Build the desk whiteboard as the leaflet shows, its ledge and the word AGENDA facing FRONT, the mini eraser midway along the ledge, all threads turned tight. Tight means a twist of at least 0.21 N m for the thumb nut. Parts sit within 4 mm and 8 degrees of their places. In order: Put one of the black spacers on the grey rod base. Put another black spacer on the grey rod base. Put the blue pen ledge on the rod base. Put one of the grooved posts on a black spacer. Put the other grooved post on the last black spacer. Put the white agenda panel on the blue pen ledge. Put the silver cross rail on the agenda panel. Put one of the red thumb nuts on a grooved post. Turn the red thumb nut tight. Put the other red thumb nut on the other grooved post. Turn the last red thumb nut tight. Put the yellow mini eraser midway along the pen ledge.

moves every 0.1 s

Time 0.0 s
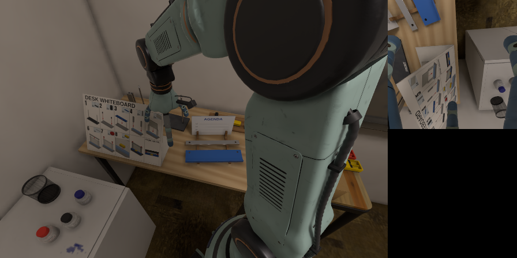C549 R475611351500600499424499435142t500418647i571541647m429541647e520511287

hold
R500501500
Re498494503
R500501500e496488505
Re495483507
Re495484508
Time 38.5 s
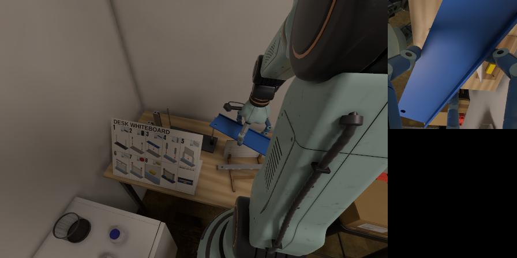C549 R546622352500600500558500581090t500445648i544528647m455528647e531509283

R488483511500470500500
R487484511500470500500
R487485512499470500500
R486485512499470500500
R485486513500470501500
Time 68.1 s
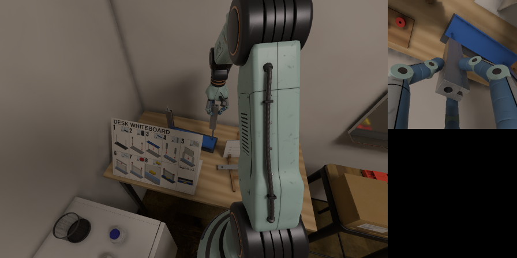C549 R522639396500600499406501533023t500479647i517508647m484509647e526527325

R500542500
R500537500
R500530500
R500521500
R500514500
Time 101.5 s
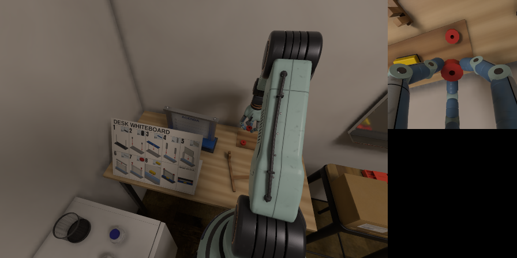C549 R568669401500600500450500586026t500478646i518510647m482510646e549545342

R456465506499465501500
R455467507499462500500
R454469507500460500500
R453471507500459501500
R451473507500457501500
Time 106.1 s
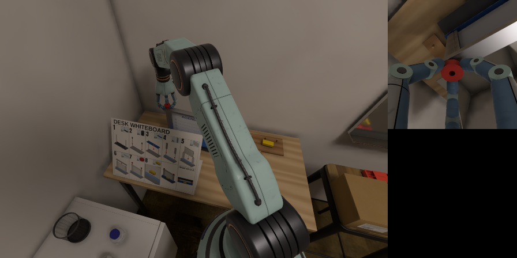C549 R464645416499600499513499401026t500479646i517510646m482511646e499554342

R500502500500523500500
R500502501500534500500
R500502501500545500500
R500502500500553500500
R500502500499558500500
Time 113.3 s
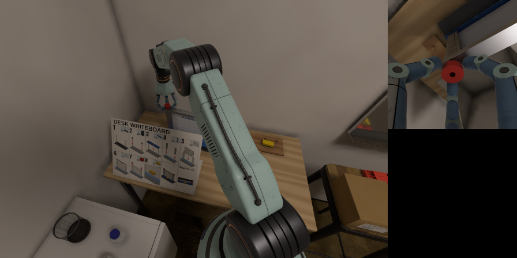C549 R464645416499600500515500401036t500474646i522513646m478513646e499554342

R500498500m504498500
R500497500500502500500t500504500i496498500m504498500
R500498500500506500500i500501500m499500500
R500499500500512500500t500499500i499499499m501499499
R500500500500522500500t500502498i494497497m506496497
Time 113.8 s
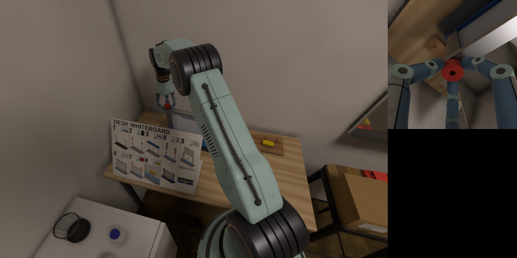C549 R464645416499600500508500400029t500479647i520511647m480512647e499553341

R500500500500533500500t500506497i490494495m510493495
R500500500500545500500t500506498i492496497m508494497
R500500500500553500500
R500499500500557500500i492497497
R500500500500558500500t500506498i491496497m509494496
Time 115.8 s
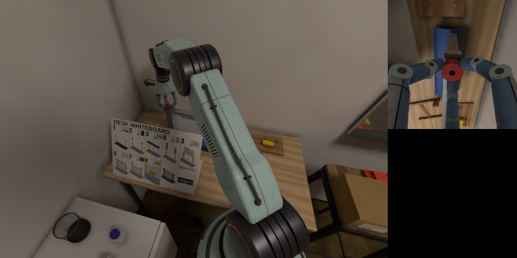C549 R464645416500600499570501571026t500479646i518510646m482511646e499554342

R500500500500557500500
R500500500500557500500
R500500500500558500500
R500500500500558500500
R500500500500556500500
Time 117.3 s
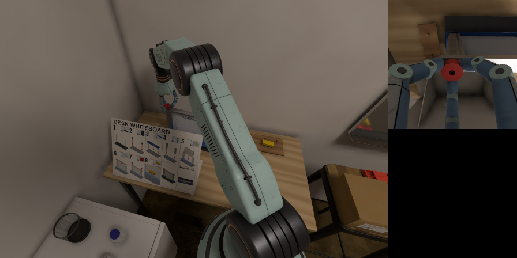C549 R464645416499600499568500427029t500478646i519511647m480511647e499554342

R500500500500463500500
R500500500500451500500t500498500
R500500500500447500500m499501500
R500500500500446500500t500499500
R500500500500444500500
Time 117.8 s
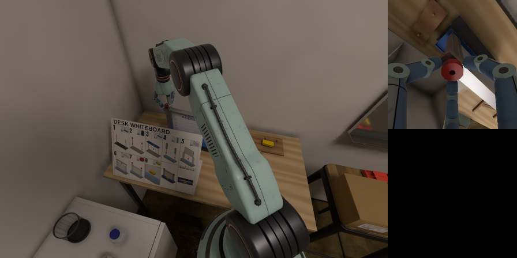C549 R464645416500600499600500505035t500474646i522513647m478513647e499554342

R500500500500445500500
R500500500500445500500i501501500
R500500501500445500500
R500500501500445500500
R500500500500445500500
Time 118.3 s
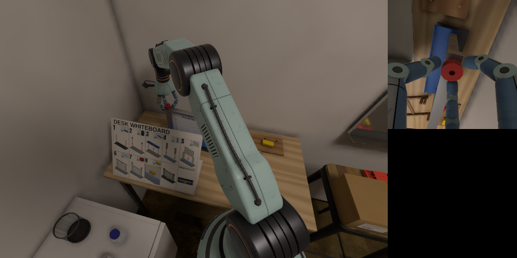C549 R464645416500600499556501583037t500474646i523513647m477513647e499554342

R500500500500444500500
R500500500500444500500
R500500500500445500500
R500500500499446500500
R500500500499445500500
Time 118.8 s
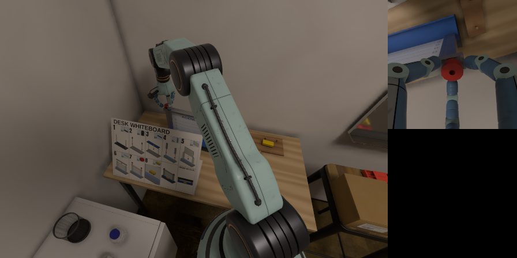C549 R464645416499600499448500586037t500474646i523514647m477513647e499554342

R500500500500445500500
R500500500501445500500
R500500500500445500500
R500500500500445500500
R500500500500445500500
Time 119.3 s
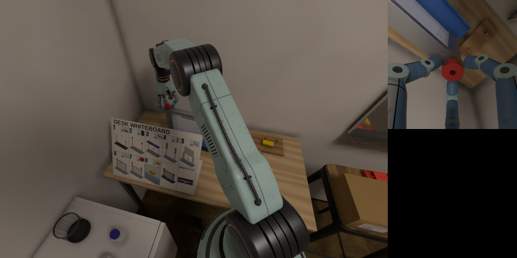C549 R464645416499600499400499500037t500474646i523514647m477513647e499554342

R500500499500445500500
R500500499500445500500
R500500500500444500500
R500500500500445500500
R500500500500445500500
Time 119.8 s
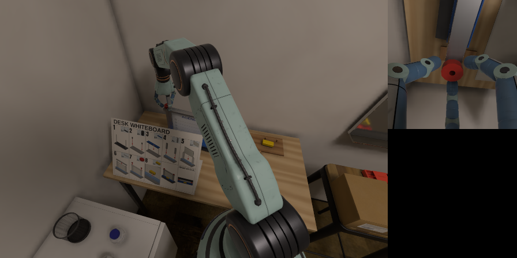C549 R464645416499600499448499414037t500474646i523514647m477513647e499554342

R499500500500446500500
R500500500500456500500
R500500500500469500500
R500500500500483500500
hold
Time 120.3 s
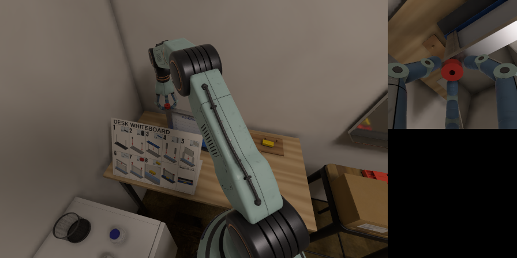C549 R464645416500600499516499401037t500474646i523514647m477513647e499554342

hold
R500500501t500504500i496497500m505497500
hold
Rt500504500i495497500m505497500
R500500500500502500500t500504500i495497500
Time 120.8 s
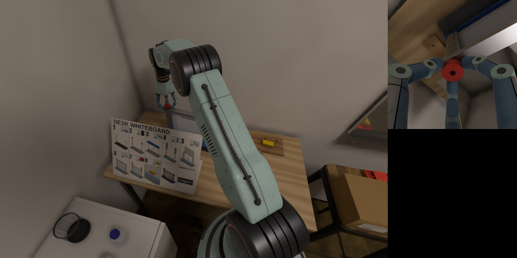C549 R464645416500600499516499401029t500478646i520511647m481511647e499554342

R500500500500506500500t500504500i500500499m501500499
R500500500500512500500t500501500i497499499m504498499
R499501500500522500500t500503498i493497497m508495496
R500500500500533500500t500506497i488494495m512492495
R500500501501545500500i490495496m509493496
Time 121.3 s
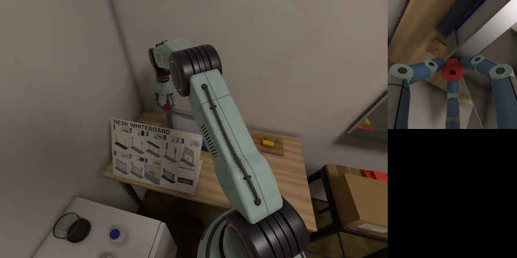C549 R464645416499600499483499401026t500479646i519510647m483511647e499554342

R500500501501554500500i491496496m508493496
R500500500500557500500i490496496
R500500501500558500500t500507497i489495495m509492495
R500500501500559500500t500508497i488495495m510491495
R500500500500558500500
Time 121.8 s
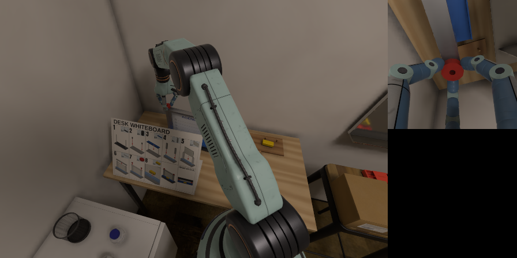C549 R464645416499600500406499465026t500479646i519510647m483511647e499554342

R500500500500557500500
R500500500500557500500i488495495m511491494
R500500500500558500500
R500500500500559500500
R500500500500558500500
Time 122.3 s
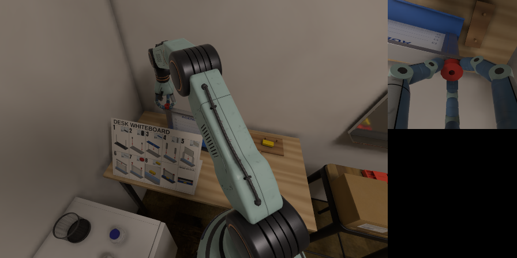C549 R464645416500600500425500566025t500479646i518510646m483510647e499554342

R500500500500558500500
R500500500500558500500
R500500500500558501500
R500500500500558501500
R499500500500558500500
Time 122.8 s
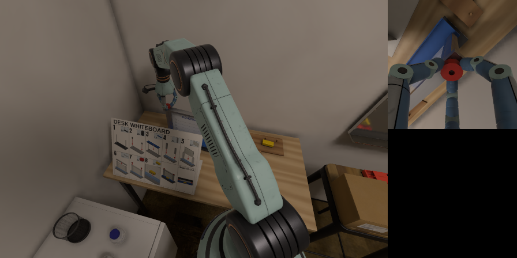C549 R464645416499600499523501597025t500479646i518510646m482510647e499554342

R499500500500558500500
R499500500500558500500
R499500500500558500500
R499500500500558500500
R499500500500558500500t500509496i490494495
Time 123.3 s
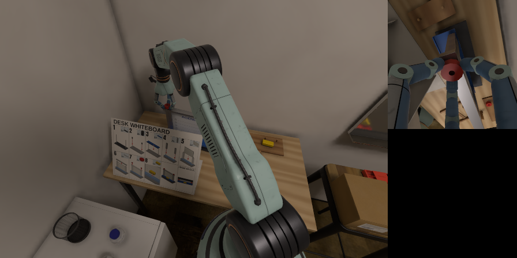C549 R464645416500600499593501535025t500479646i518511646m482510647e499554342

R499500500500557500500
R499500500500558500500
R499500501500556500500
R499500501500546500500
R499500501501533500500
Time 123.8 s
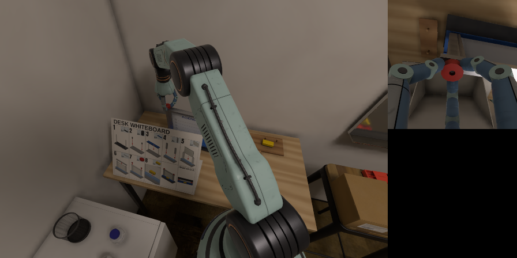C549 R464645416499600499573500432025t500479646i518511646m482510647e499554342

R499500501501518500500
R499500501500506500500
Ri490493495m510490494
hold
Rt500506498i492495497m508492496
R499500501500498500500t500502499i497498499m503497499
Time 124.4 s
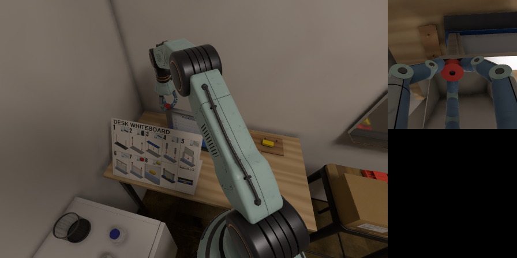C549 R464645416499600499561500421025t500479646i518511646m482510647e499554342

R499500501500495500500t500499500i501501500m499501500
R500500501501487500500t500497500i503502500m497502500
R500500501501477500500t500496500i504502500m496502500
R500500500500462500500
R500500500500451500500m497502500
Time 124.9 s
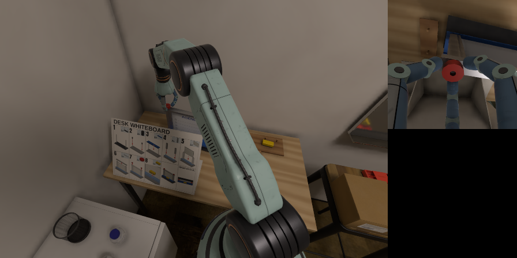C549 R464645416499600500579500439033t500476646i522513647m479513647e499554342

R500500500500446500500t500499500m498501499
R500500500500445500500m499500499
R500500500500445500500t500499500
R500500500500445500500
R500500500500445500500
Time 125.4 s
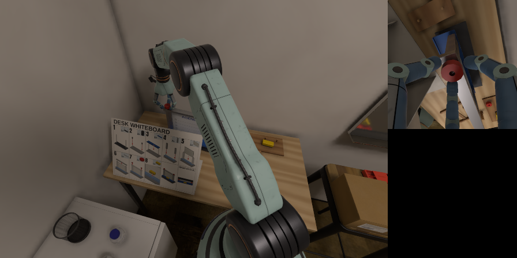C549 R464645416499600499590501544037t500474646i523514647m477513647e499554342

R500500500500445500500
R500500500500446500500
R500500500499445500500
R500500500499444500500
R500500500500445500500
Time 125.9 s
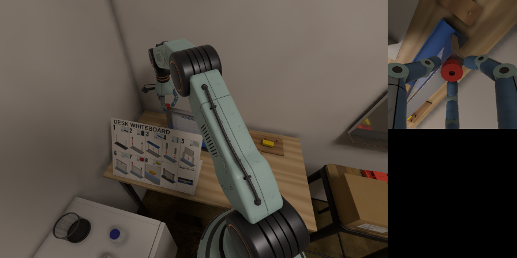C549 R464645416500600499508501600037t500474646i523514647m477513647e499554342

R500500500500445500500
R500500500500445500500
R500500500500445500500
R500500500500445500500
R500500500500445500500
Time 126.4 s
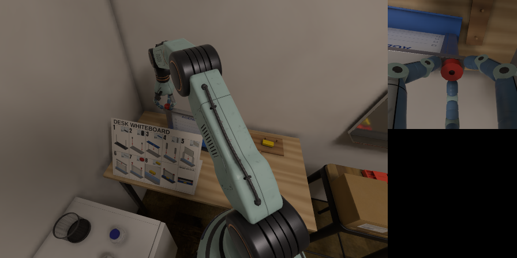C549 R464645416500600499425500566037t500474646i523514647m477513647e499554342

R500500500500444500500
R500500500500445500500
R500500500500445500500
R500500500500445500500
R500500500500445500500
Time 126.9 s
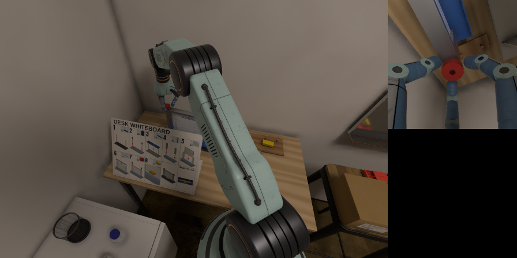C549 R464645416500600499408499460037t500474646i523514647m477513647e499554342

R500500500500445500500
R500500500500445500500
R500500500500445500500
R500500500500446500500
R500500500500456500500
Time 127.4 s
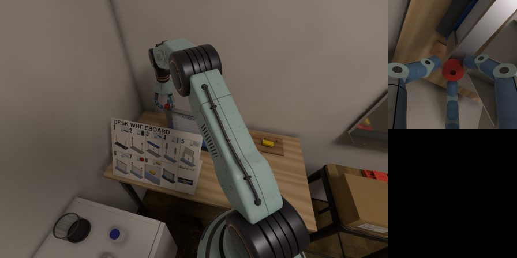C549 R464645416499600499487499401037t500474646i523514647m477513647e499554342

R500500500500469500500
R500500500500483500500
hold
hold
Rt500504500i495497499m504498500
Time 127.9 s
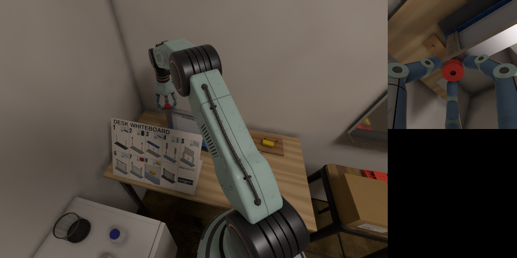C549 R464645416500600499517499401037t500474646i523514647m477513647e499554342

hold
R500500500500501500500t500504500i495497500m504498500
R500500500500502500500t500504500i499499500m504498500
R500500500500506500500t500504500i501500500m504498500
R500500500500512500500t500501500i497498499m502499499
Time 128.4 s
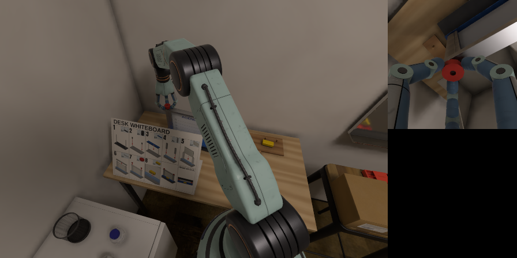C549 R464645416500600499514499401028t500478647i520511647m481511647e499554342

R500501500500522500500t500503498i492496497m505496497
R500501500500533500500t500505497i489495496m507494496
R500500500500545500500i490496496
R499500500500553500500
R499500500500557500500t500505498
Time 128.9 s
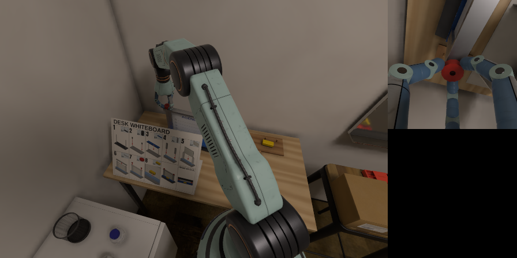C549 R464645416499600499447499415026t500479646i519510647m482511646e499554342

R499500500500558500500t500506498i489496496m508494496
R499500501500559500500t500507497i488496495m509494495
R500500501500558500500t500508497i487496495
R500500500500557500500
R499500500500558500500m509494496
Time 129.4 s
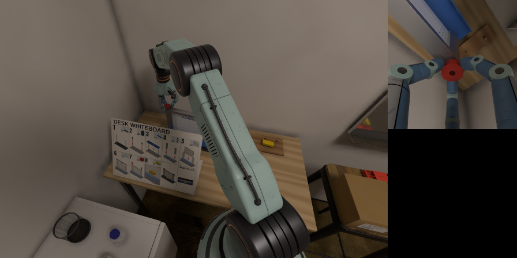C549 R464645416499600499400500507025t500479646i519510646m482510646e499554342

R499500501500558500500
R500500501500558500500
R500500501500558500500
R500500501500558500500
R500500501500557500500
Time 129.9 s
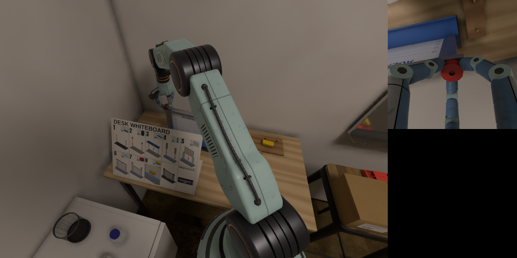C549 R464645416499600499460501592025t500479646i518510646m482510646e499554342

R500500501500557500500
R500500500500558500500
R500500500500559500500
R500500500500558500500
R500500500500557500500
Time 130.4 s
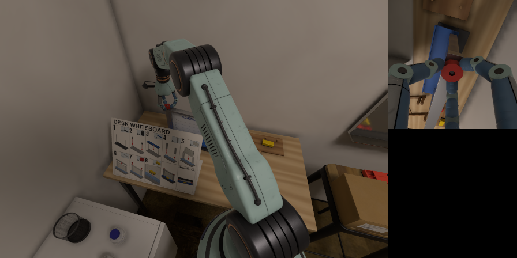C549 R464646416499600499562501578025t500479646i518510646m481510646e499554342

R500500500500557500500
R500500500500558500500
R500500500500559500500
R500500500500558500500
R500500500500558500500
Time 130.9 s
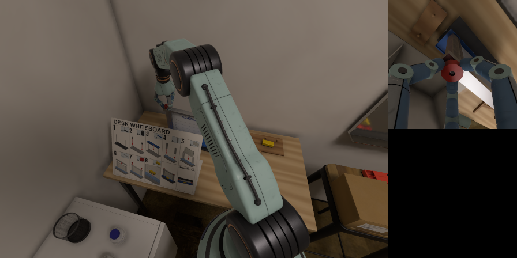C549 R464646416499600499600501493025t500479646i518510646m481510646e499554342

R500500500500556500500
R499500500500546500500
R499500500500533500500
R499500500500518500500t500506498i490497496m509494496
Rt500507497i489497495m510493495
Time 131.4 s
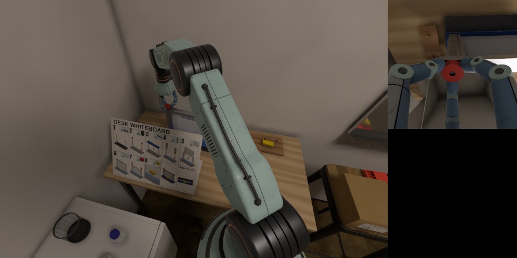C549 R464646416499600499562500421025t500480646i518511647m482511646e499554342

Ri488496495
R500500500500500500500
Rt500505498i491497496m508495496
R499500500500498500500t500502499i497499499m503498499
R499500500500495500500t500499500i501501500m499501500
R500500500500488500500t500497500i503501500m497501500
